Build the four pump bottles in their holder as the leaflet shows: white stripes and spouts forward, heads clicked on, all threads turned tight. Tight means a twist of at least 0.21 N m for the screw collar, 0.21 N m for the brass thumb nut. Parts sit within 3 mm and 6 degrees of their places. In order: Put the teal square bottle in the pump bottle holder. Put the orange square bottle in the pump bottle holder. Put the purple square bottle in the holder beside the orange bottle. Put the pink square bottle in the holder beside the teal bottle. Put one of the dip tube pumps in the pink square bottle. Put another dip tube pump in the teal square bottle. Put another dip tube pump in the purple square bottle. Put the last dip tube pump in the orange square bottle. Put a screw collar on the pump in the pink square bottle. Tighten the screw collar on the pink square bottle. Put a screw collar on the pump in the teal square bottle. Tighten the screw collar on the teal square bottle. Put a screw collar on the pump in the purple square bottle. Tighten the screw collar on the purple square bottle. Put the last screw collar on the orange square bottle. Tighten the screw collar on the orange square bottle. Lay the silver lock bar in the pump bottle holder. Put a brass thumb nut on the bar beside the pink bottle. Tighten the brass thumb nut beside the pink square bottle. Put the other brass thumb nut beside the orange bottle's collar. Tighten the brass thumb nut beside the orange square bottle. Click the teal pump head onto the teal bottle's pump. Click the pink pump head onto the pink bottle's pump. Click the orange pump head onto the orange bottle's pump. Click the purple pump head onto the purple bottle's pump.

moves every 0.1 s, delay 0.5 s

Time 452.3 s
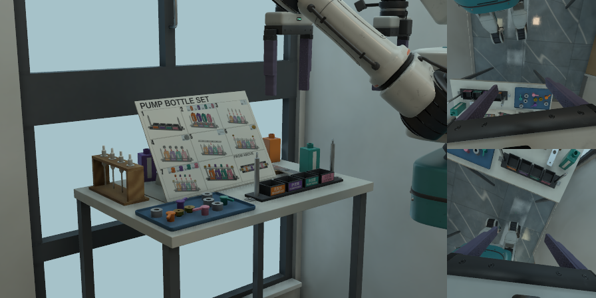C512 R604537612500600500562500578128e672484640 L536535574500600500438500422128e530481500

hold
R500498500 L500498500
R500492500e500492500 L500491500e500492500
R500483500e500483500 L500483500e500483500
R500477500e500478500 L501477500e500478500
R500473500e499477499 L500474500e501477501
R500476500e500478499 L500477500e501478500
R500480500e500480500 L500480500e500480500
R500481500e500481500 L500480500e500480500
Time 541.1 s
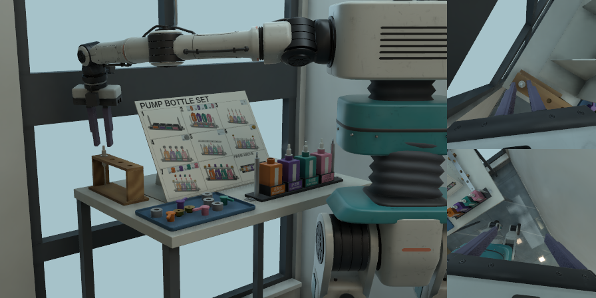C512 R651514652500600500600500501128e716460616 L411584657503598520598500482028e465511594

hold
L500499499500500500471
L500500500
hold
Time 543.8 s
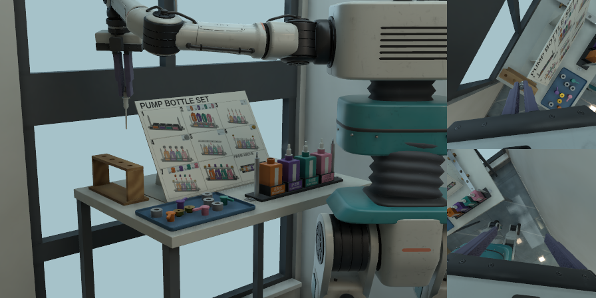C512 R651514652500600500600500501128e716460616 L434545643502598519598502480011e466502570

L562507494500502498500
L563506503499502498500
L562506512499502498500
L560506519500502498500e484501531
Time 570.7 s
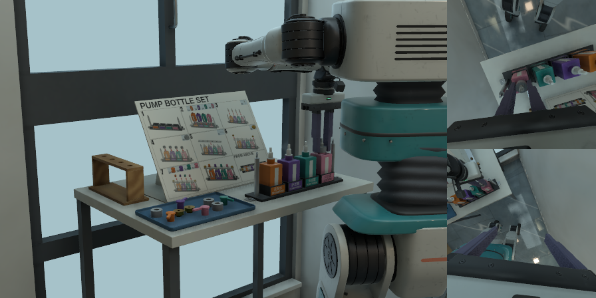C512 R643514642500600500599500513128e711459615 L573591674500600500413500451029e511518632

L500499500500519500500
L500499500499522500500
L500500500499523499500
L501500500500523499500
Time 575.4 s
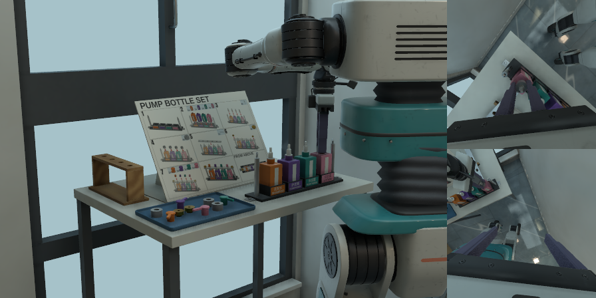C512 R643514642500600500599500513128e711459615 L573591674500600500493500400028e511520632

L501500500500522500500
L501500500500523500500
L500500500500523500500
L500500500500523500500
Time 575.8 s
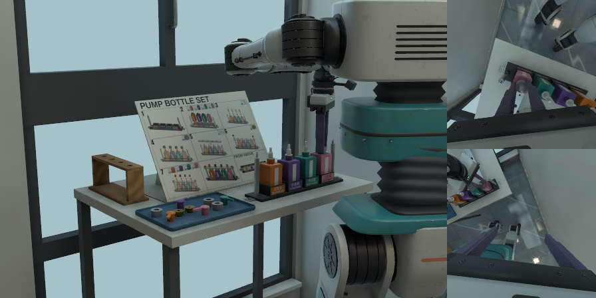C512 R643514642500600500599500513128e711459615 L573591674500600500459500409028e511519632

L500500500500523500500
L500500500500522500500
L500499500500522500500
L500499500499523500500
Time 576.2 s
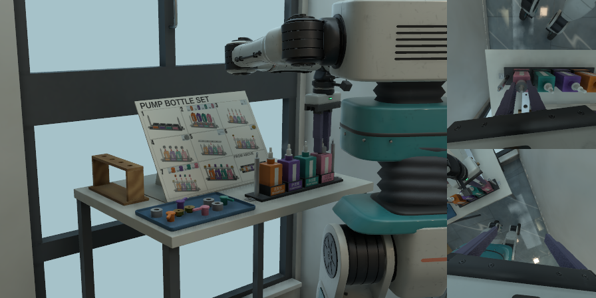C512 R643514642500600500599500513128e711459615 L573591674500600500430500428028e511519632

L500500500499523500500
L501500500500523500500
L500500500500523499500
L500500500500522499500
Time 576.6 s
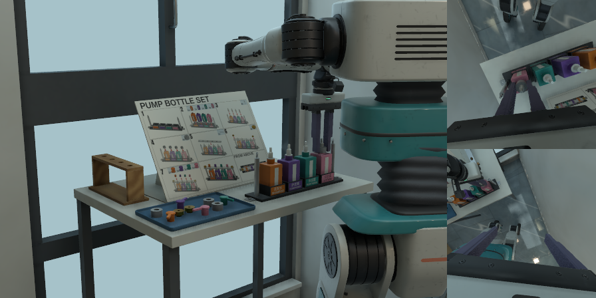C512 R643514642500600500599500513128e711459615 L573591674500600500410500456028e511518632

L500500500500521500500
L501499500500513500500
hold
hold
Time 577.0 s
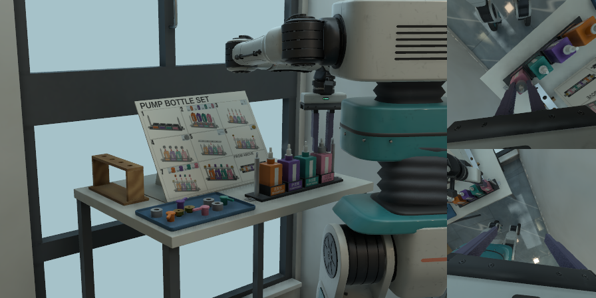C512 R643514642500600500599500513128e711459615 L573591674500600500401500486028e511517632

hold
hold
L500500500500500500511
hold
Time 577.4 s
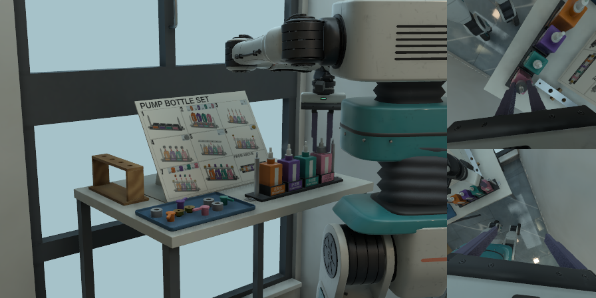C512 R643514642500600500599500513128e711459615 L573591674500600500401500514028e511517632

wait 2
L500500500500498500500
L500500499500489500500
L500500499500476500500
L500500500500462500500
L500500501500451500500
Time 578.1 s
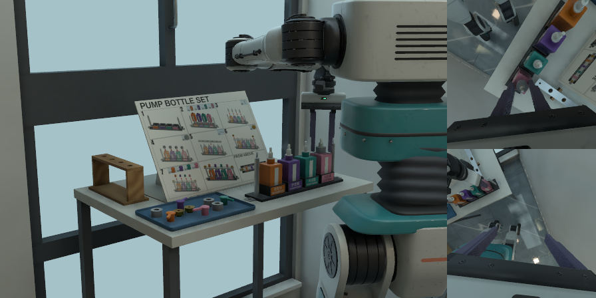C512 R643514642500600500599500513128e711459615 L573591674500600500401500514039e511517632

L500501500500446500500
L500501500500445500500
L500500500500445500500
L500500500501445500500
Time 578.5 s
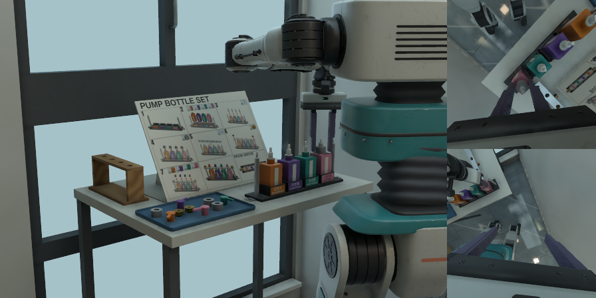C512 R643514642500600500599500513128e711459615 L573591674500600500401500488039e511517632

L500500500501445500500
L500500500500445500500
L500500500500445500500
L500500500500445500500
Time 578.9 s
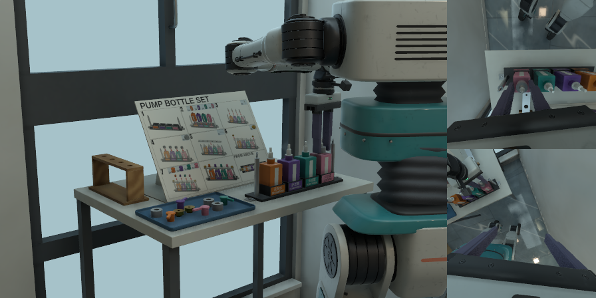C512 R643514642500600500599500513128e711459615 L573591674500600500440500420039e511519632

L500500500500445500500
L500500500500445500500
L500500500500445500500
L500500500500445500500
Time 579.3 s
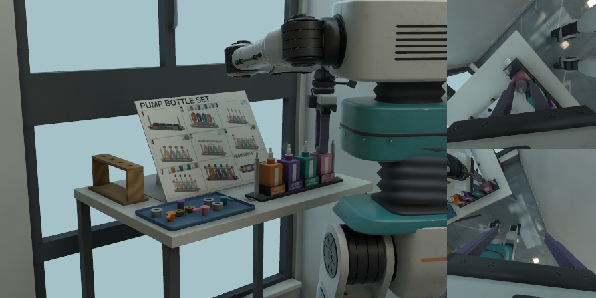C512 R643514642500600500599500513128e711459615 L573591674500600500520500402039e511521632

L500500500500445500500
L500500500500445500500
L500500500500445501500
L500500500500447501500
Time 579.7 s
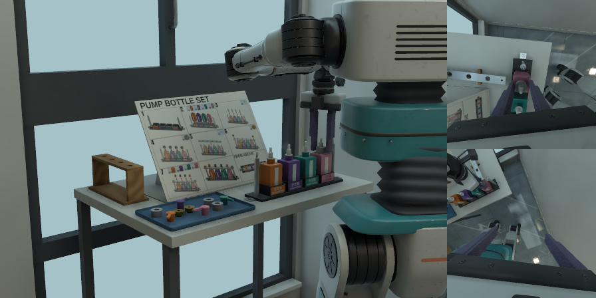C512 R643514642500600500599500513128e711459615 L573591674500600500586500449039e511523631

L501500500500457500500
L500500500500469500461
L500500500500483500500
hold
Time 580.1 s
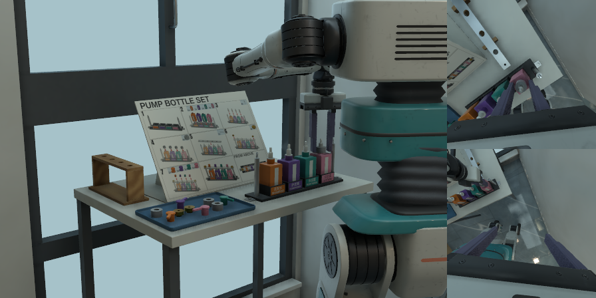C512 R643514642500600500599500513128e711459615 L573591674500600500595500530039e511525631

hold
hold
hold
hold
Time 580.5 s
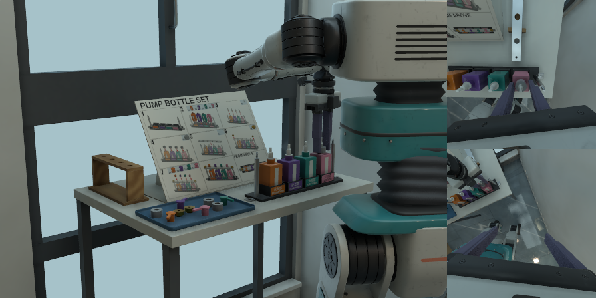C512 R643514642500600500599500513128e711459615 L573591674500600500563500578039e512527630

hold
L500500500500510500500
L500500500500519500500
L500500500500523500500
L500500500501522500500
L500500500501516500500
L500500501500511500500
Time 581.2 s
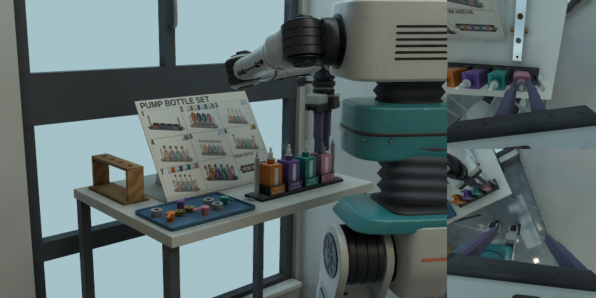C512 R643514642500600500599500513128e711459615 L573591674500600500562500578028e512528630

L500500501500508500500
L500500501501508500500
L500500501501508500500
L500500501501508500500
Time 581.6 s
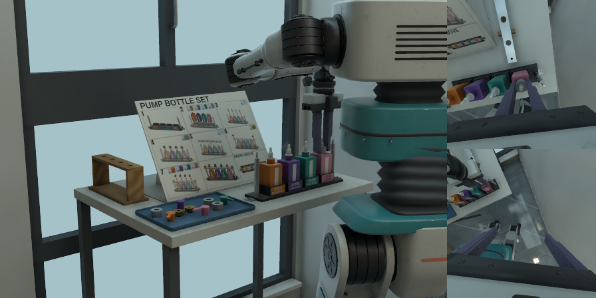C512 R643514642500600500599500513128e711459615 L573591674500600500583500556028e512526631

L500500501501508500500
L500500501501508500500
L500500500500499500500
hold
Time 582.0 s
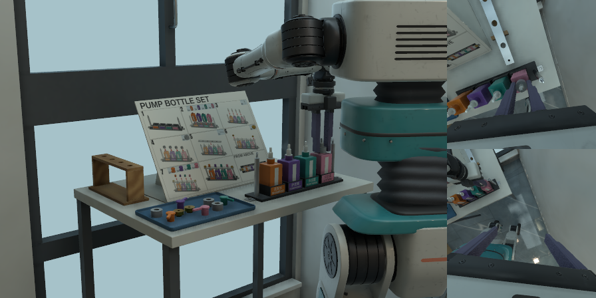C512 R643514642500600500599500513128e711459615 L573591674500600499590500543028e512526631

hold
hold
hold
L500500500500509500500
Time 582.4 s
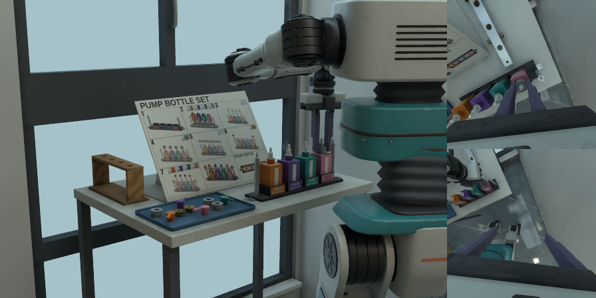C512 R643514642500600500599500513128e711459615 L573591674500600500594500534028e512526631

L500500500500519500500
L500500500500523500500
L500500500500496500500
L500500500500487500500
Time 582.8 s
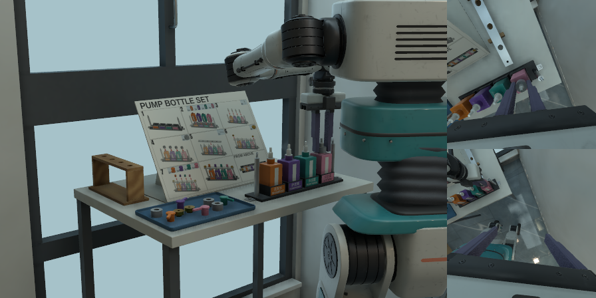C512 R643514642500600500599500513128e711459615 L573591674500600500593500537028e512526631

hold
hold
hold
L500500500500507500500
